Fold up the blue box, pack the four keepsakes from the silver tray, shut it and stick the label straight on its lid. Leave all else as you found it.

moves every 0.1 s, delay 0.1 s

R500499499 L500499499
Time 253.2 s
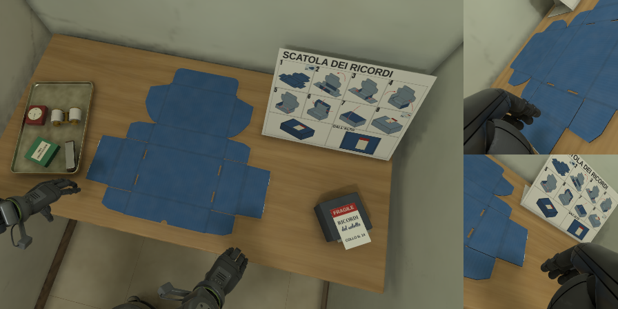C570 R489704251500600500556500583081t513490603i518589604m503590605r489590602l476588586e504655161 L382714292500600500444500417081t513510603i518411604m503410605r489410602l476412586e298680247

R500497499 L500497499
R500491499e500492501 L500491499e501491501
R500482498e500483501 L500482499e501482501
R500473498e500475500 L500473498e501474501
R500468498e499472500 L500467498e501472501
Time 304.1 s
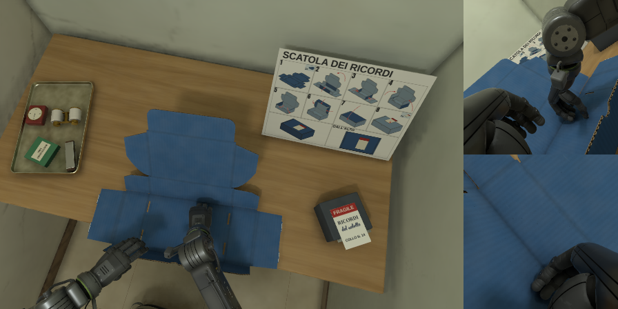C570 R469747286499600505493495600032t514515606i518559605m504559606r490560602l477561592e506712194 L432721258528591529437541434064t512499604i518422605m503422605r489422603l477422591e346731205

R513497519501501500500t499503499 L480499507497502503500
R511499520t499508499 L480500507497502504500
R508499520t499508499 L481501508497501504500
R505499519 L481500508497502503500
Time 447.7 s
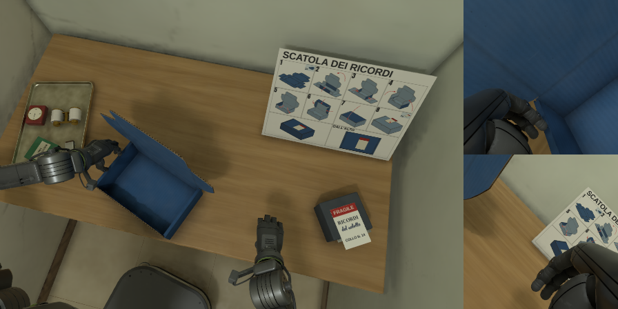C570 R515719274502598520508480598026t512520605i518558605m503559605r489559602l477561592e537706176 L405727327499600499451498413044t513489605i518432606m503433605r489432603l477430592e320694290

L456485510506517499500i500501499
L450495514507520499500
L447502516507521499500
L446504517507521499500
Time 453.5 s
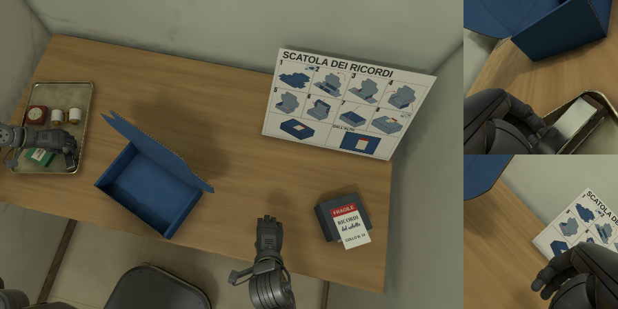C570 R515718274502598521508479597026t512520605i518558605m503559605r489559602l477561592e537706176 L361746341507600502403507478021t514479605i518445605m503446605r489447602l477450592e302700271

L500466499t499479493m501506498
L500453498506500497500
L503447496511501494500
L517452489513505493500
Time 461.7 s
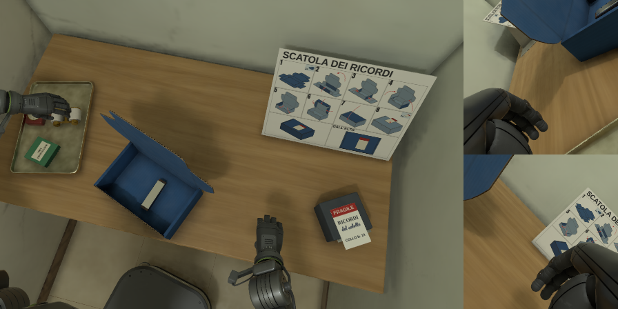C570 R515718274502598521509479597026t512520605i518558605m503559605r489559602l477561592e537706176 L359724364509598516403512480041t512487605i518434605m503434606r490434602l477431592e313695284

L487500518
L497499505501497501500
hold
hold
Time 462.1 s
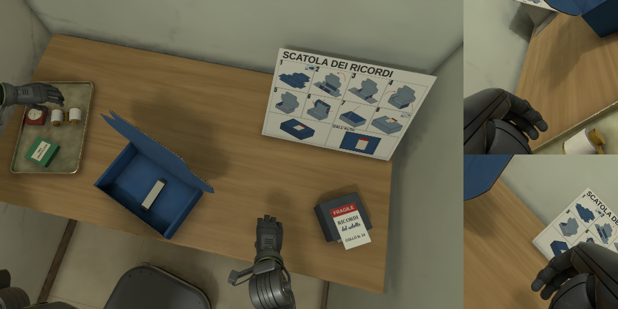C570 R514718274502598521508479597026t512520605i518558605m503559605r489559602l477561592e537706176 L354725371506598518405511470041t512487605i518434605m503434606r490434602l477431592e316695286

hold
Lt500505500i500493499m500497499
Lt500520499i500478496m500485498r499492500l499497499
Lt498533493i500466490m500471494r499480498l498486496
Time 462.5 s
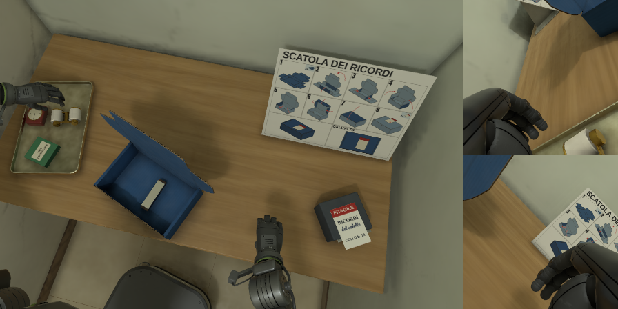C570 R515718274502598521508479597026t512520605i518558605m503559605r489559602l477561592e537706176 L354725371506598518405511470046t512490605i518430605m503432605r490433602l477431592e316695287

Lt499535487i500467487m500465489r500469493l498476489
Lt500526485i500477488m500470487r500469489l498472483
Lt501513490r500475487l500481486
Lt501505495l500489490
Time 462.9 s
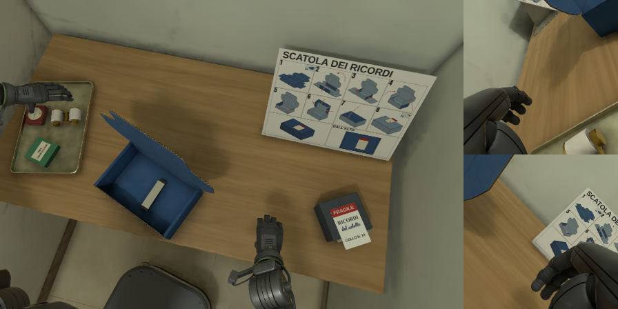C570 R515718274502598521508479597026t512520605i518558605m503559605r489559602l477561592e537706176 L354725371506598518405511470081t512528592i518393592m503394594r489399594l475404579e316695287

Lt501502498i500498499r500493495l499493492
L500501499t501498502i500502502m500502502r500500501l500497497
L501510500495501502500t500497502i500502501m500501501
L501520501490502504500t500499501i500502502m500502502
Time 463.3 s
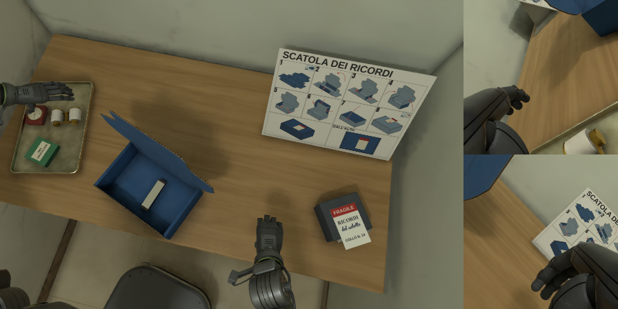C570 R515718274502598521508479597026t512520605i518558605m503559605r489559602l477561592e537706176 L354725371506598518405511470081t513530591i518391591m503391592r489390589l474396571e316695287

L502527502486502505500t500497502i500503502r500501501l500501501
L502530502486502505500t500492505i500505503m500503501
L502533501490502503500t499500500i499500500m500501500
L501535500t500502498i500498499
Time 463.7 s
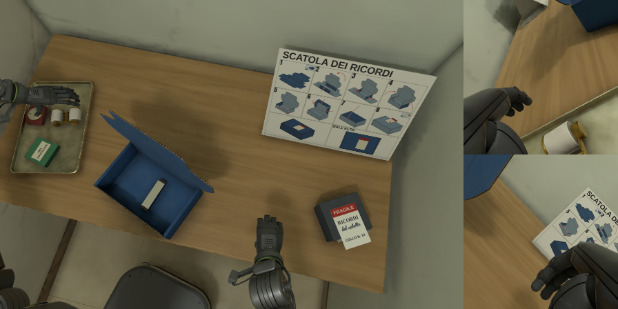C570 R515718274502598521508479597026t512520605i518558605m503559605r489559602l477561592e537706176 L355734371501600502404502471081t513525594i518396594m503393593r489392590l475397572e324696292

L500531499t500504497
L499523498
L500512498
L500505499
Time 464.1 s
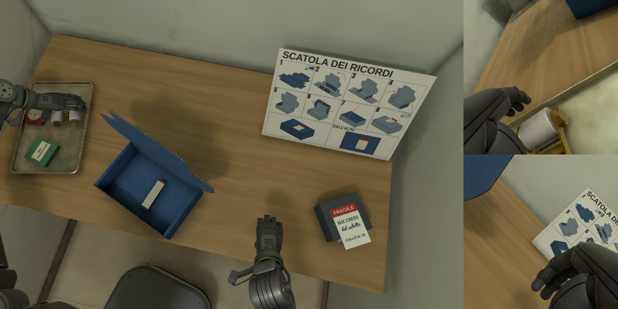C570 R514718274502598521508479597026t512520605i518558605m503559605r489559602l477561592e537706175 L355745371500600500404500472081t513528592i518393592m503393593r489392590l475397572e327700294

hold
hold
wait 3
L501498498
hold
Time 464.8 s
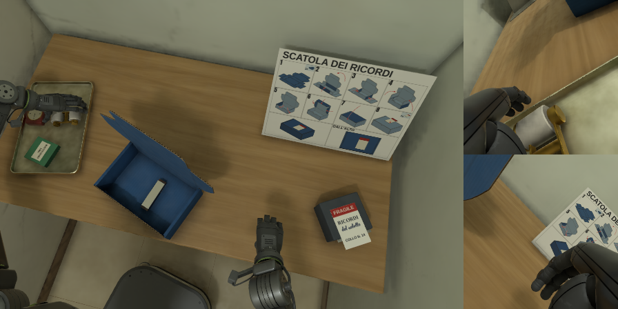C570 R515718274502598521508479597026t512520605i518558605m503559605r489559602l477561592e537706175 L355746371500600500404500472081t513528591i518393592m503393593r489392590l475397572e327701294

hold
hold
Lt500498502i500503503m500502502r500503503l500500501
Lt500496503i500506504m500504503r500506504l501502503
Li500506505m500504504r500506504
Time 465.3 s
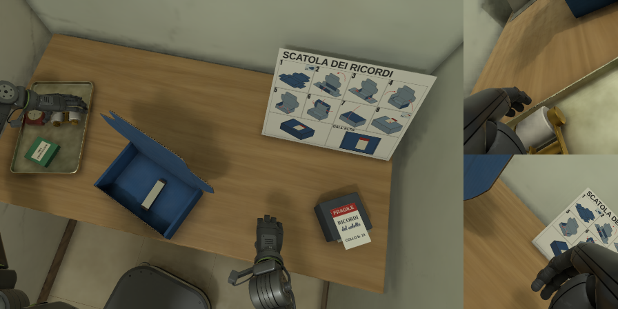C570 R515718274502598521508479597026t512520605i518558605m503559605r489559602l477561592e537706176 L355745371500600500404500472081t513527592i518394594m503394594r489393592l475396572e327701294

Lt500497503i500507505m500504504r500506504l502505505
Li500506504m500504504r500505503l501505505
Lt500498501i500508504m500506503r500505503
Lt500498501i500507504m500506503r500505503l500504504
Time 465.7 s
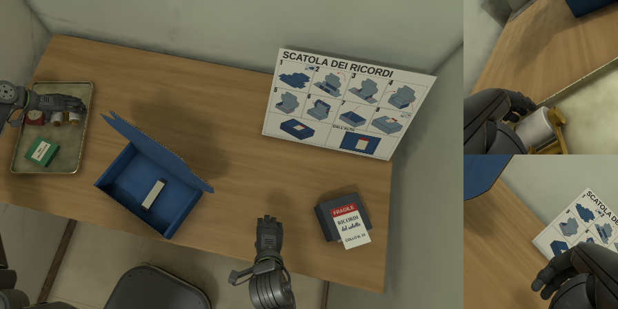C570 R515718274502598521508479597026t512520605i518558605m503559605r489559602l477561592e537706176 L355745371500600500404500472081t513523596i518403600m503399599r489401596l476402578e327701294

Lt500496502i500505503m500506503r500504503l500505504
Lt500495503i500505503m500504503r500504503l500505504
Li500506503m500504503r500504503l500504503
Lt500496503m500505503r500505503l500504503
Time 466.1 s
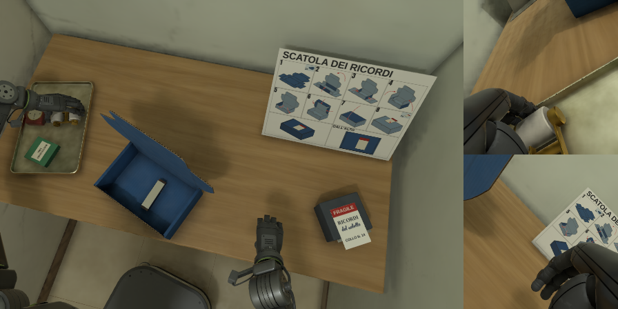C570 R515718274502598521508479597026t512520605i518558605m503559605r489559602l477561592e537706176 L355745371500600500404500472081t513519599i518409604m503405603r489406600l476408583e327701294

Lt500499501i500501500m500505502r500506502l500506504
L500500499t500501499m500506501r500507501
Li500499500m500501500r500501500l500504502
Lt500489504i500503501m500501500r501501500l500502501
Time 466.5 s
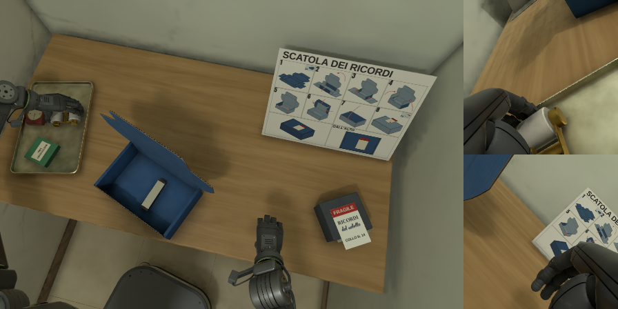C570 R515718274502598521508479597026t512520605i518558605m503559605r489559602l477561592e537706175 L355745371500600500404500472081t513519599i518411604m503410605r489411602l476414587e327701294

Lt499480506i500507502m500503500r501501500
Lt500474507i500511503m500506501r501503501
Lt500477505m500508501r501504501
Lt500479504i499513503m500510502r501504501
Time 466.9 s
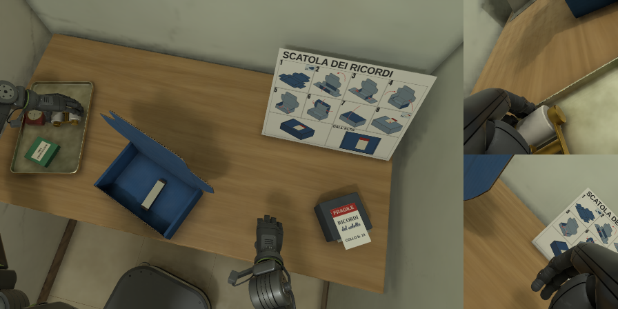C570 R515718274502598521508479597026t512520605i518558605m503559605r489559602l477561592e537706176 L355745371500600500404500472081t512515601i518410604m504408604r489411602l476415587e327701294

Lt500480504r501503501
hold
L500500499
hold
L500498499
L500494499
L501482499
L500468498501500500500e499486498
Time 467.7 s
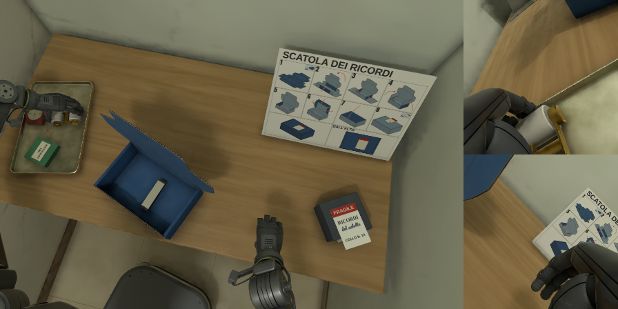C570 R515718274502598521508479597026t512520605i518558605m503559605r489559602l477561592e537706176 L355744371500600500404500472081t513514602i518410604m504408605r489412603l476415587e327701294

L500455497506500498500e489483492
L501450494511499497500t498482503i499514503m499511501r502501500e477483484
L508453485513496495500
L517460473511492494500
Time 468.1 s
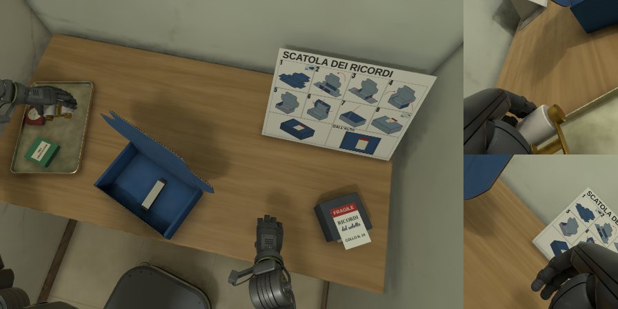C570 R515718274502598521508479597026t512520605i518558605m503559605r489559602l477561592e537706175 L355730371502600508404504472081t513513602i518410604m504408605r489412603l476415587e323696292

L527474460506488494500
L534486451501486495500t497484503i498516504m499513502r503503501
L538495447497485495500
L539498446495485495500
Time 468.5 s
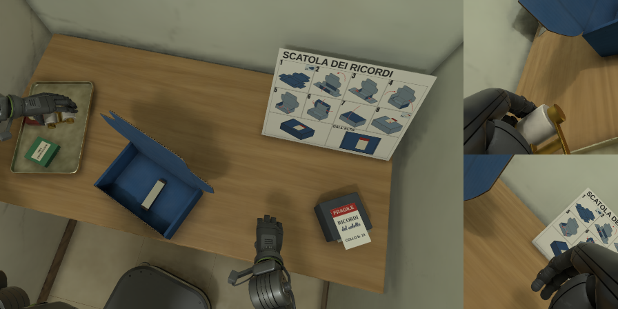C570 R514718274502598521508479597026t512520605i518558605m503559605r489559602l477561592e537706176 L364722358505599515409511459081t513513602i518410603m503407604r489412603l476415587e309695280

L541499448495485495500
L544499451495486496500t497484503i499515504m499512502r503501500
L548499455496488497500
L551499459496490497500
